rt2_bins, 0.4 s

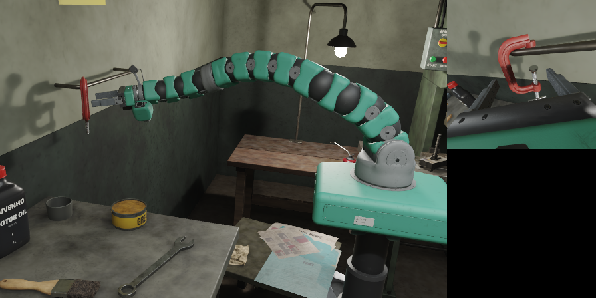R 36 922 1207, -39 91 -15, 92 39 0, 100. Camera -1177 220 1526, 92 20 -33, 23 -97 5

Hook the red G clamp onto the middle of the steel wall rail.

0 121 129 137 129 128 96 24
